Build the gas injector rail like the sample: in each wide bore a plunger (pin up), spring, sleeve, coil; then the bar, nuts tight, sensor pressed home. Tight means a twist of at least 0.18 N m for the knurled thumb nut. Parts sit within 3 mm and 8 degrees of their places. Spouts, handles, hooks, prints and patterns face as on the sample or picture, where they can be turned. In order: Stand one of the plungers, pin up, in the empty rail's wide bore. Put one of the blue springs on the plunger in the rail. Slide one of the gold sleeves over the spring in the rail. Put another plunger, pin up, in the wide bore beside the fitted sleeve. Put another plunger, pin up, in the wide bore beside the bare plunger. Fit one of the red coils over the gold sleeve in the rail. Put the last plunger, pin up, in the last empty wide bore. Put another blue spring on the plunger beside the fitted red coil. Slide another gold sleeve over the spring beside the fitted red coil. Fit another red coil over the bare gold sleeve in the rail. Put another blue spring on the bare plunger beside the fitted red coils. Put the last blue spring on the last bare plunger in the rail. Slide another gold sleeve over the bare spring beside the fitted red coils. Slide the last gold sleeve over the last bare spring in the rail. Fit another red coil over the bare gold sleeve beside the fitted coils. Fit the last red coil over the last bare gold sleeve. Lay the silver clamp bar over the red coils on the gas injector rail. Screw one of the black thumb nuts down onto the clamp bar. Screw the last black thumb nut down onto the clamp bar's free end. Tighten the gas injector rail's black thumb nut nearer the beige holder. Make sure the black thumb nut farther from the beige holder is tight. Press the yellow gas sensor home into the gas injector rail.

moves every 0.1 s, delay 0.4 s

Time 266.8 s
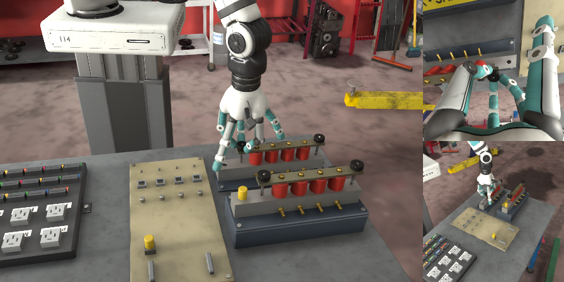C536 R519630431500600501439500579019t500483645i600468640m511515646r490515646l408470644e470486470

R499497500500551500500m481479481r515475481l501501500
R499497500500551500500
R499497500500551500500
R499497501499551500500t500525482i499500500m481481483r512476483l501500501
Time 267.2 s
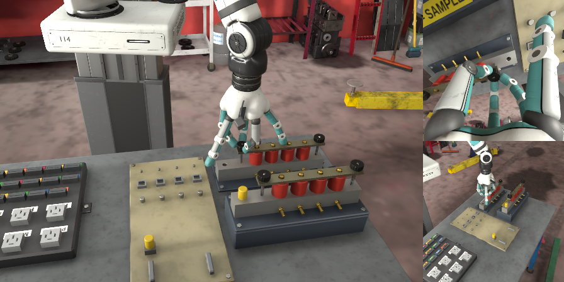C536 R519630431500600501464499593019t500484645i600468640m512513646r492516646l409470644e470486470

R499497501499551500500t500527479m479479481r513474481
R500497501500552500500t500526481m480481483r512476483
R500497501500552500500t500521486i495501503m483486487r509480487l502501501
R500497501500551500500i494502503m482486487
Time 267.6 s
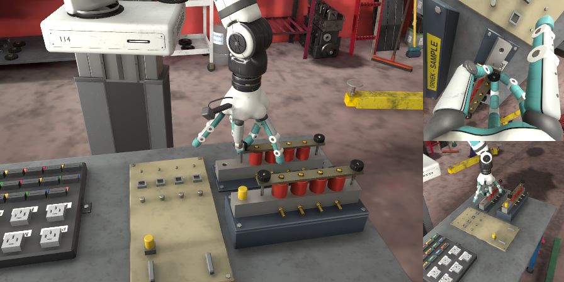C536 R519630430500600501538499592019t500484645i600468640m513513646r492516646l410471645e470486470

R500497501500551500500t500524483m480483485r510478485l501500500
R500497501500540500500t500527480m479481482r512476482l500500499
R500497501500520499500t501529478i496501502m479480481r513475481
R500497500500506499500m479481481
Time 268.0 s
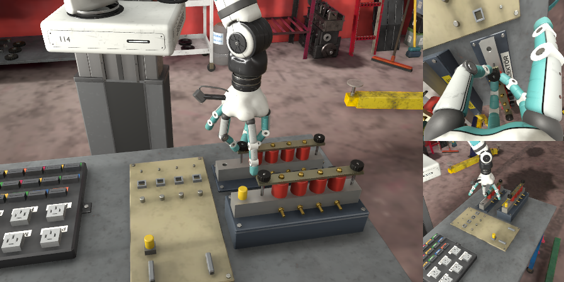C536 R519630430500600500591500541019t500483645i596468642m513513646r492515646l411471646e470486470

hold
hold
R500497501500520500500
R500497501500541500500
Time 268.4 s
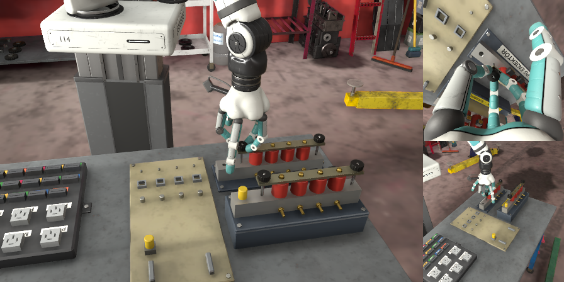C536 R519630431500600500600500496019t500483645i591470644m512513646r491515646l412472645e470486470

R500497500500550500500
R500497500500551500500m478482481l499500500
R500497501500551500500
R500497500500547500500
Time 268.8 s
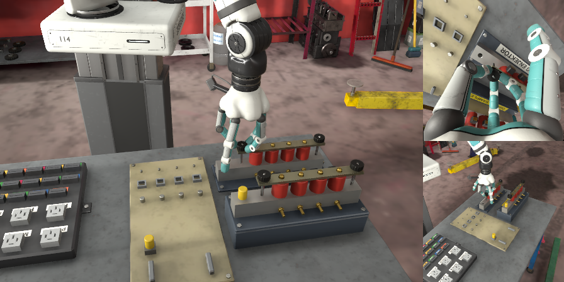C536 R519630431500600501597500477019t500483645i589471645m512513646r491515646l412471645e470486470

R500497500500530500500
hold
Rt501528479m476483481r512474481
hold
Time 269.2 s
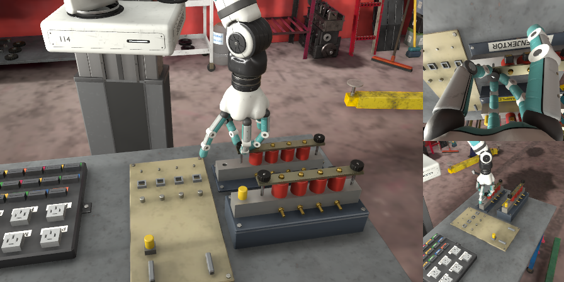C536 R519630431500600501556500417019t500483645i589471645m512513646r491515646l411471645e470486470

R500497500499503499500
R500497500499518500500
R500497500500534500500
R500497500500541500500t501528479m475484481r512474481
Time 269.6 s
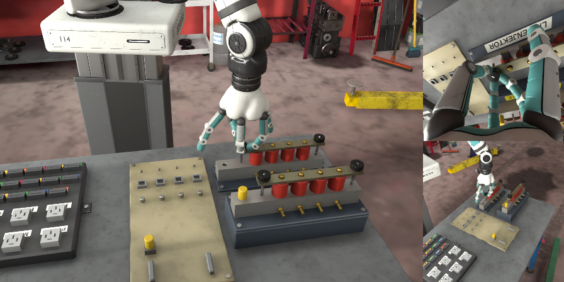C536 R519630431500600501541501409019t500483645i589471645m512512646r491515646l411471645e470486470

R500497500500540499500t501528479
R500497500500526499500t501528479
R498498501500510500500t501528479m480484483r513472480
R496498501t501528479m482485485r513471479
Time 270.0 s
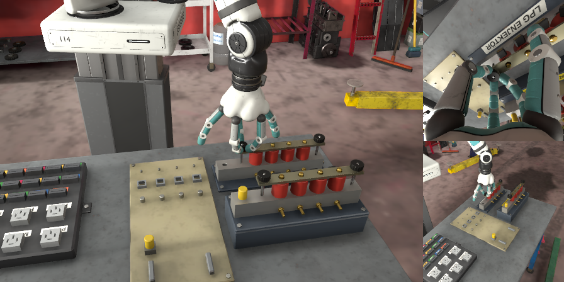C536 R519630431500600500510500400019t500483645i589471645m512512646r490514646l411471645e470486470

hold
R496498502500503500500
R496498502500518500500
R496498501501533500500t501528479m483486485r513470478
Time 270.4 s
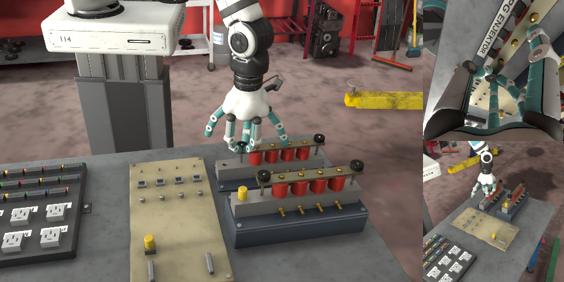C536 R520630430501600500480500402017t500483645i589471645m507512645r490516647l411471645e470486470

R495498502501541500500
R495498502501540501500t501527480m482488486r510467477
R494498504500525501500
R492500507501509501500t500522483m490485486r513474480
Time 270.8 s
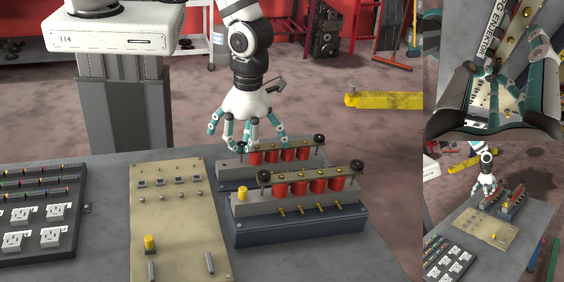C536 R520630430501600500469500405017t500484645i589471645m508511645r491516647l411471645e470486470

hold
R493501508501500502500
Rt500520485m489491490r505481488
Rm489494492r503482489
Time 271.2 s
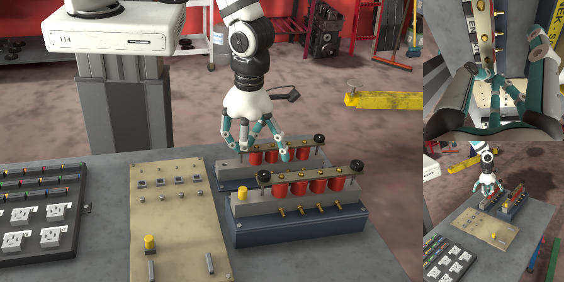C536 R521629429501600499427501432007t500490641i589471645m504507641r495516646l411471645e470486470

Rm490495493r505483489
R492500507t500511492i506498497m494501498r501489494l494498497
R492499507t500496500i513496492m502512505r492501501l484495491
R492498507t500485504i522493485m508521508r485510505l482494488
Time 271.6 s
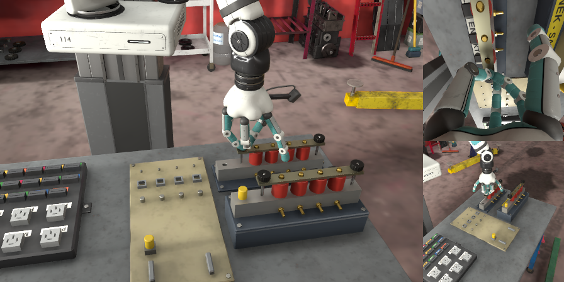C536 R521629429502600499425500434002t500491641i589471645m506499638r503511641l411471645e470486470

R493498506t500483505m510519508r484510505l485495489
R497499504501496501500t500485505i511497491m507515506r486507504l490496492
R499500501500491501500t500495502m504509503r492503502
R499500501500477500500m501504501r496500501
R499499501500463500500t500502499i502499498r499499500
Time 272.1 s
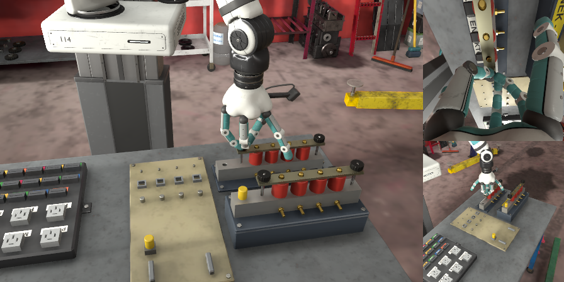C536 R520628430501600500425500434012t500485642i602467638m509506641r499517643l398467638e469485470

R498499501500456500500t500502500i503499497
R499499501500456500500t500501500
R499500501500466500500
R499500501500479500500
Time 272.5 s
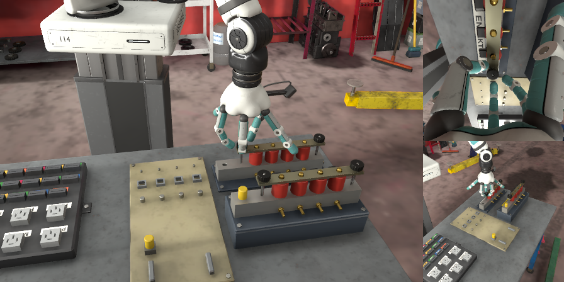C536 R519628430500600500437500422038t500472647i611464631m516521646r484522647l387463629e469485471

R499499501500491500500
R499499501
hold
hold
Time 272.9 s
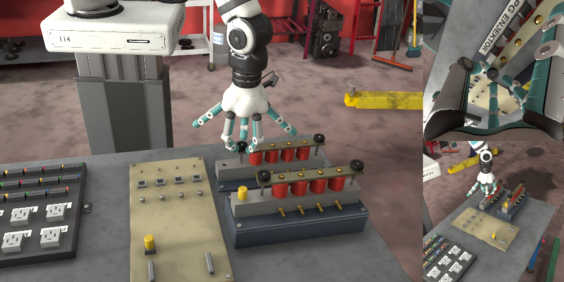C536 R519628430500600500492500400037t500474647i612464630m516521646r485521647l387463629e470485470

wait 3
R498500501
hold
R499499501
hold
R499499501t500502500i501500499m499499500r501499500
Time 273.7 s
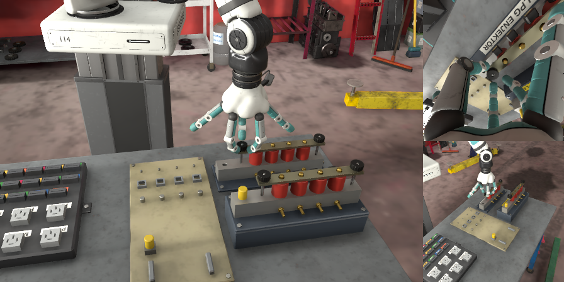C536 R519628430500600500500500400037t500474647i612464630m516521646r485521647l387463629e470485470

R497501501t500505500m497496500r503496500
R495502502t500505500
R496502502t500505500m497496500r503496500
Rt500505500i502499498m497496500r503496500
Rt500505500m499498500r503496500
Rt500501500m500500499r503496500
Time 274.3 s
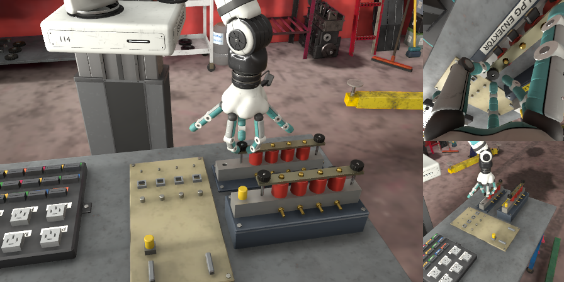C536 R518629431500600500500500400033t500476647i611464631m515520647r485520647l387463629e470485470

Rm500500499r503496500
Rt500503499m499498499r501499499
Rt500515492i499500500m492489494r507491493l501501501
Rt500524485i496501503m487482488r512484487l504502504
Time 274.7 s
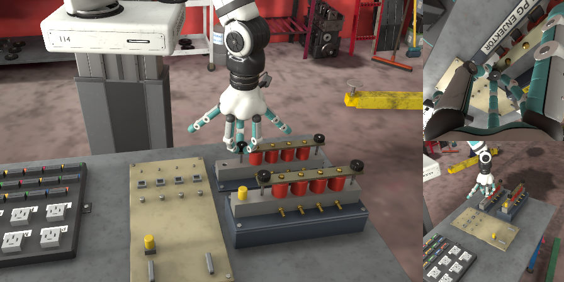C536 R518630431500600500500500400023t500482647i611464631m513517647r489515647l387463629e470486470

R499499500500501500500t500524484i493502506m487482488r512483487l506502506
R500499500500507500500i494502505m487481487l506502505
R501498500500514500500t500524484i496501503r512484488l506502505
R503498500500518499500t500527482i497501502m485479485r513482486l506502505
R504498500499518499500t500529478m483477482r514479483l506502505
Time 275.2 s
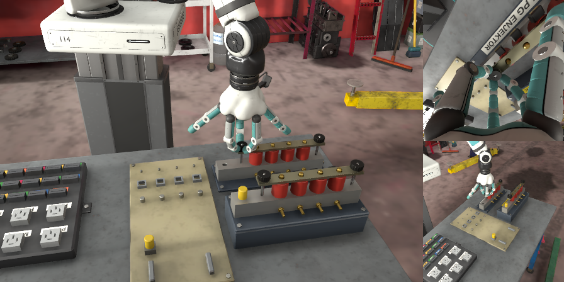C536 R518630431500600500500500400019t500484646i608465633m512517646r491513646l389464631e470486470

R504498499499512500500t500530477m481477481r514477482l504501503
R504498499m479477481r512477482
hold
Ri503499498r512476482
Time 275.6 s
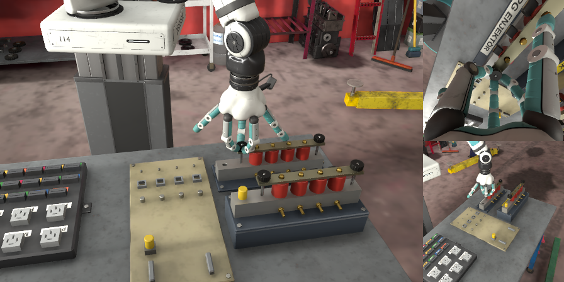C536 R517630431500600501486501401019t500484646i601467639m513516646r492513646l395466636e470486470

R504498499500502499500
R505498498500505499500
R506498498499508499500
R505498498t501530477m480478481r513475480
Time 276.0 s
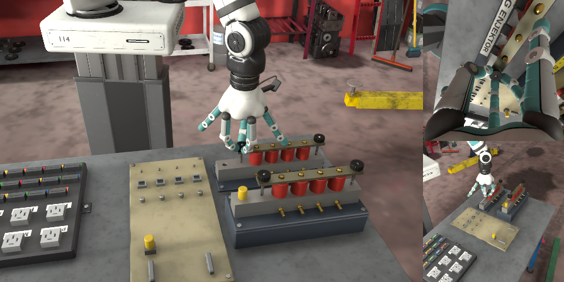C536 R517630431499600501473500404019t500484646i597468642m514515646r494514645l400467640e470486470

hold
hold
R504498498500509499500t501530477m481479482r514473479
R503498498500517499500
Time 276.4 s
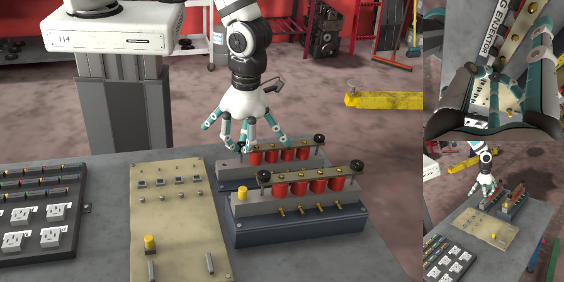C536 R518630431499600500467500406019t500484646i599468640m512515646r492515646l400467640e471486470

R502498498499520499500
R500499500499518499500t501530478m482481483r515471478
R500498500499512499500
Rt501530478r513469478
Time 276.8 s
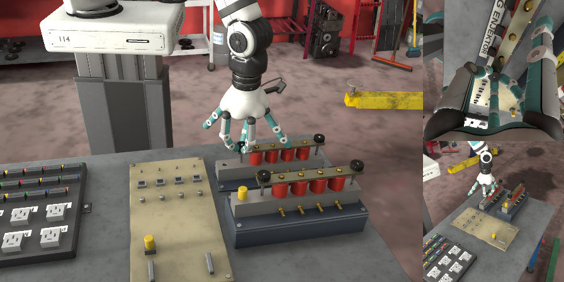C536 R519630431499600501460500409019t500484646i599468640m512515646r491515646l400467640e471486470

hold
R500498500500501499500t501530477m480484483r512468477
hold
hold
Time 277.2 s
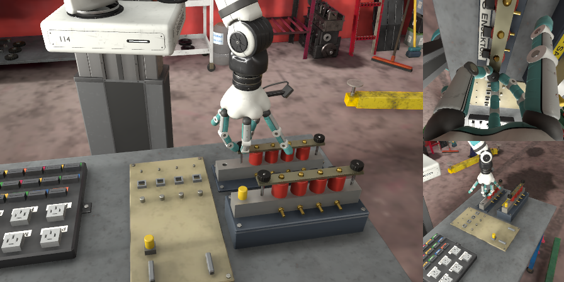C536 R519630431500600500442500419019t500484646i599468640m512513645r492517647l400467640e471486470

Rt501523484m484487488r512476483
Rt500508496m494496497r503490496
Rt500499500i501500500m500501500r499500500
hold
Rt500500499m500501499r500500499
Rt500500499r500500499
Rt500498499i499500501m502502500r499501499
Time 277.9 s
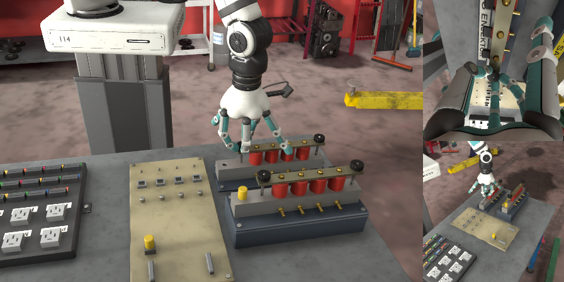C536 R519630431500600500442500419019t500484646i599468640m512513646r492517647l400467640e470486470

Rt500493500i504499497m504506501r495504500l496499497
Rt500492500i508497494m503506501r494504499l492497493
Ri505498496r495502500
Rm500502500r498500500l494498495
